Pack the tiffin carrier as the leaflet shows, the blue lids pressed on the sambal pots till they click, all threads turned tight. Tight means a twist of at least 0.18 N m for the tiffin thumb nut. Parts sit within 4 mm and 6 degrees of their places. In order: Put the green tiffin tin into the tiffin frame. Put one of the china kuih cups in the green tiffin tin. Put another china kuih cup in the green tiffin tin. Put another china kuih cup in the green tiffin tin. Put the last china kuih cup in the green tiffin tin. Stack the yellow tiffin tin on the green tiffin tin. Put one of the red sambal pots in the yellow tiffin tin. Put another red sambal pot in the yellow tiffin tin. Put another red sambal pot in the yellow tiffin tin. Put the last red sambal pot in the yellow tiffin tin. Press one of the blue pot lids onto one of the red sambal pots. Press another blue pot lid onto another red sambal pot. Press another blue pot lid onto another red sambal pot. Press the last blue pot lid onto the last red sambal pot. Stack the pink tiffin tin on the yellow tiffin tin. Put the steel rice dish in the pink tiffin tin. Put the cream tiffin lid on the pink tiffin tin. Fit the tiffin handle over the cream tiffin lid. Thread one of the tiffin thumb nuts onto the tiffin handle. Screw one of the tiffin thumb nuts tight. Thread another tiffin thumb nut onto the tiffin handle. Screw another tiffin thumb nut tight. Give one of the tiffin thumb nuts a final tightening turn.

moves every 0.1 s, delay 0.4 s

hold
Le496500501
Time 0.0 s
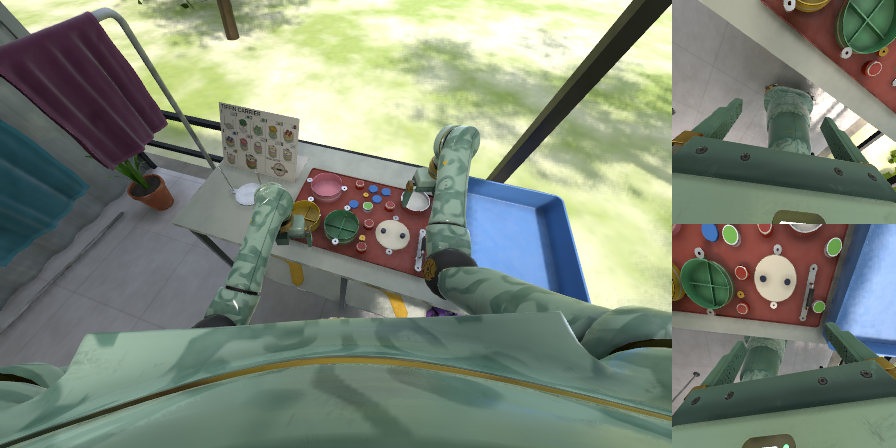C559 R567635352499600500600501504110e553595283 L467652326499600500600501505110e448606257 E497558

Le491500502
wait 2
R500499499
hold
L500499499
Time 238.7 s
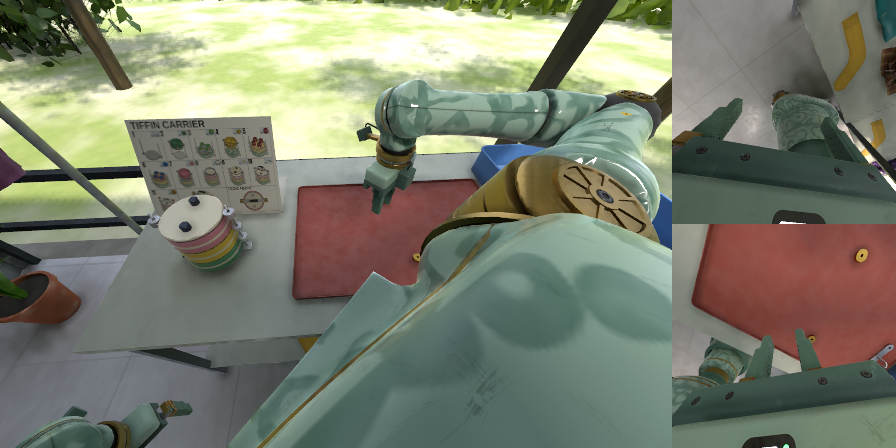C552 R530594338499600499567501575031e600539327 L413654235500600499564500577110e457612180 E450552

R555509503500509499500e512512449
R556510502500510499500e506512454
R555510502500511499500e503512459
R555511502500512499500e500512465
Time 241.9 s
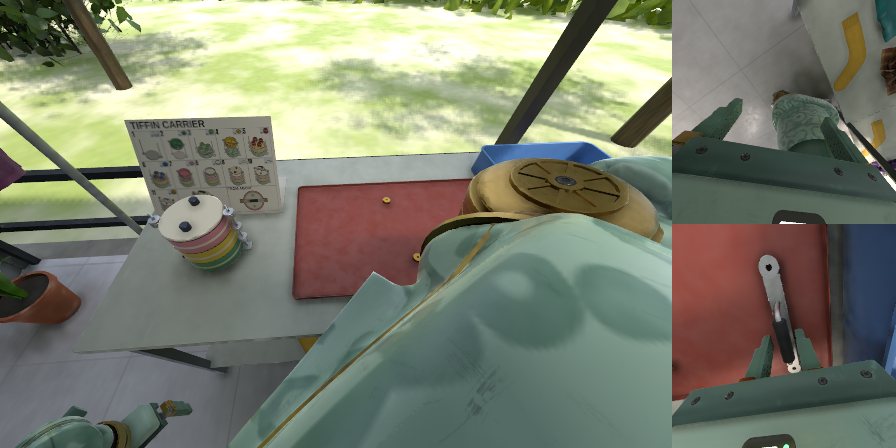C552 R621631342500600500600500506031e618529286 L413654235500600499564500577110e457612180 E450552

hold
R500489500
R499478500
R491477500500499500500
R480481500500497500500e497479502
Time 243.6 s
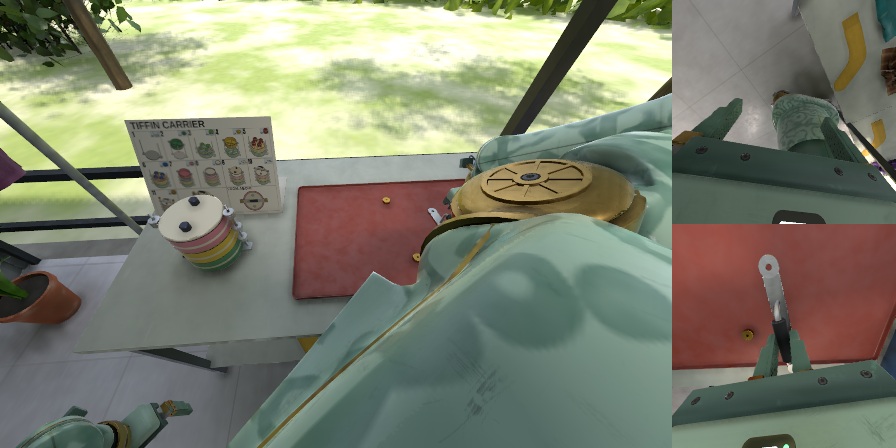C552 R577615342501600501597499526017e612513299 L413654235500600499564500577110e457612180 E450552

R443492500500492501500e477521540
R444491500500492501500e473526539
R445490499500491500500
R444489500500491501500
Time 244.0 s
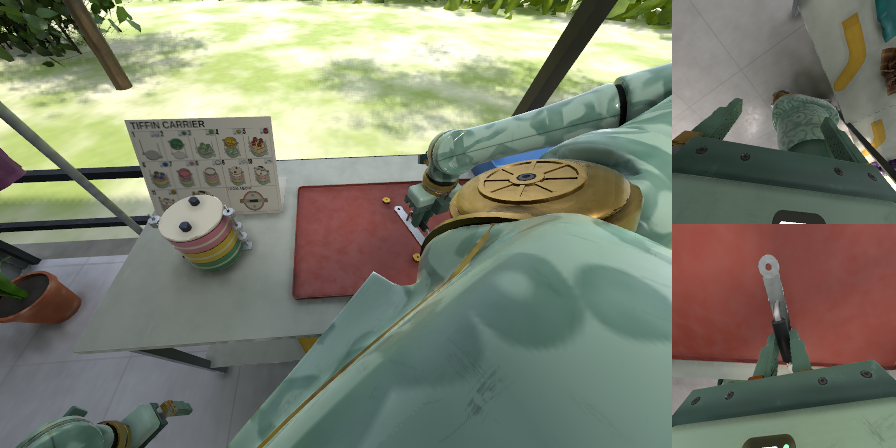C552 R553613342501600501593499536017e607518314 L413654235500600499564500577110e457612180 E450552

R444488500499491501500
R444486500500490500500
R445485500500489500500
R446483500500489501500
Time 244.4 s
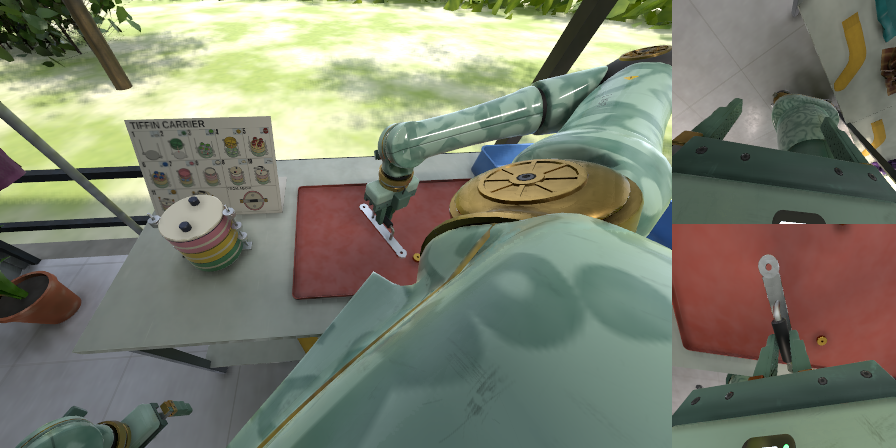C552 R529609342501600501588499548017e596528331 L413654235500600499564500577110e457612180 E450552

R447480500500488501500
R448477500500486500500
R450474499500485500500
R452471499501484501500
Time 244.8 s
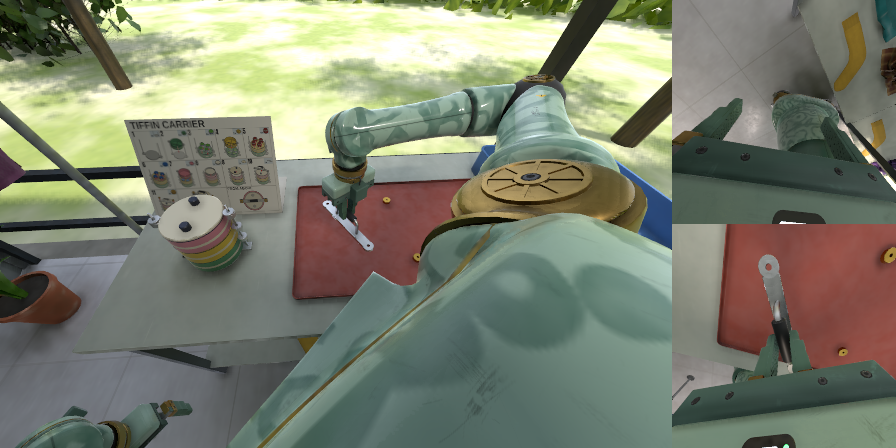C552 R505604342501600500580500560017e577540345 L413654235500600499564500577110e457612180 E450552

R452470500501483501500e449487506
R452471501500483500500e450484503
R450473501500482500500e449487499
R449477500500482501500
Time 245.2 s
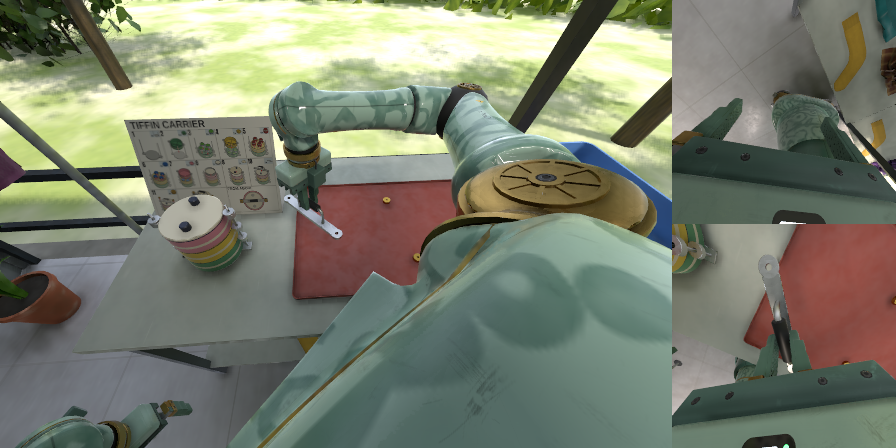C552 R483594342501600499566500575017e554545352 L413654235500600499564500577110e457612180 E450552

R447481500500481501500
R447484501501481501500
R446488502501481501500
R444491502500481501500
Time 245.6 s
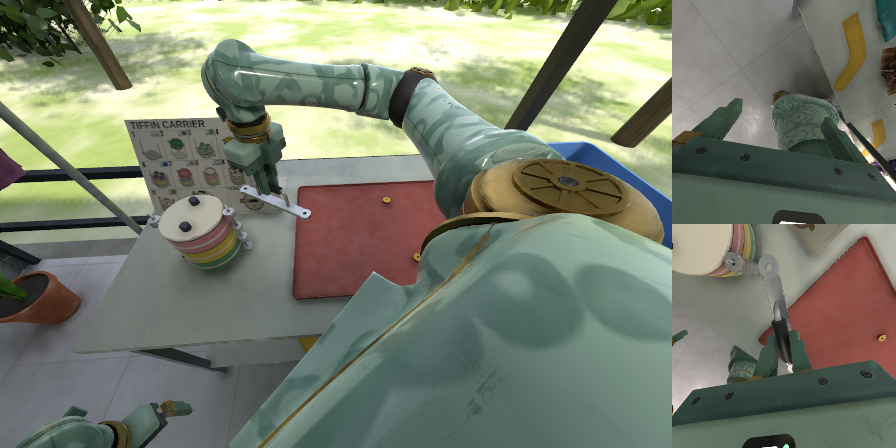C552 R462582342501600499544500590017e532539354 L413654235500600499564500577110e457612180 E450552

R444495502500481501500
R446498502501482501500
R456503502501485501500
R468508501501489501500
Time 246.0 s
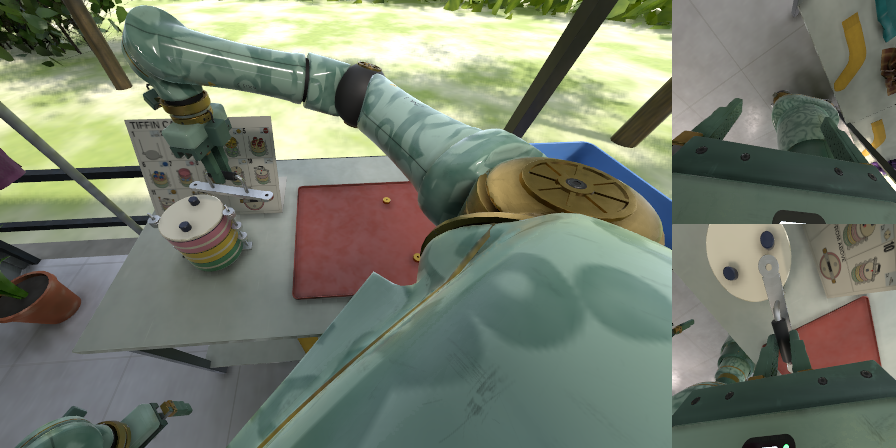C552 R438575343501600499517501599017e509536348 L413654235500600499564500577110e457612180 E450552

R484515501501494501500
R495519502
R500514502
hold
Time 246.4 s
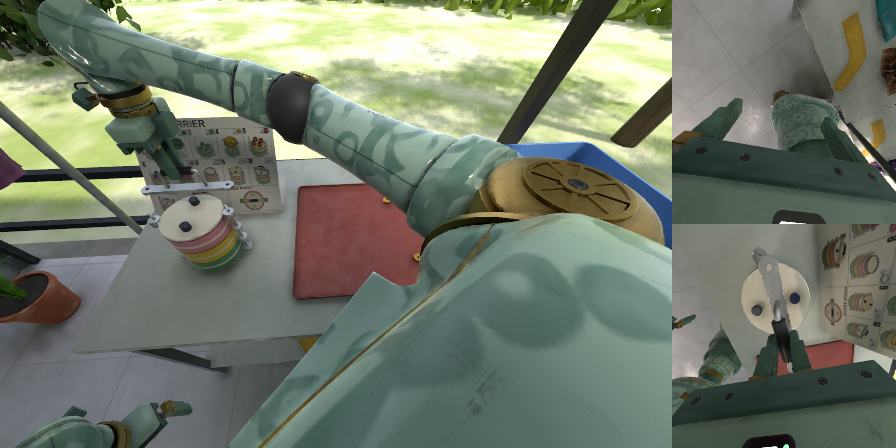C552 R416574343501600498491502600017e486535332 L413654235500600499564500577110e457612180 E450552

hold
hold
R501504496
R501508492
